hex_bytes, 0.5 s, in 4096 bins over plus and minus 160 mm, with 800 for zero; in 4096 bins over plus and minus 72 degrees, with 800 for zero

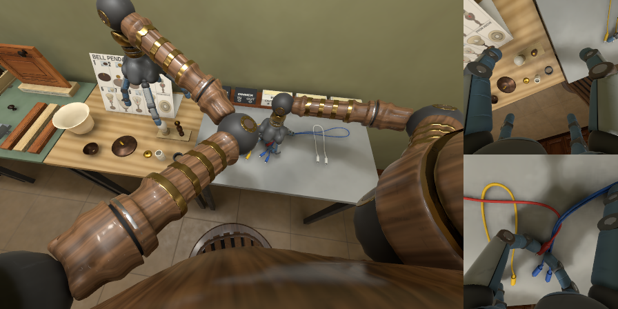R 178 797 482, -3 100 -2, 41 -1 -91, 16, tips 0 -14 163, 146 0 158, 0 21 161, -146 0 157. L -277 512 515, 0 100 0, 98 0 18, 195, tips 0 110 179, 110 0 179, 0 -110 179, -110 0 179. Base. Camera 799, 0 88 47, 100 0 0

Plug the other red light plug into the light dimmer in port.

7FF7FE806800800800FB28008307DA7958018547FF7937C686280084F800800800800800800000800800800800800800800800800800800800800800800
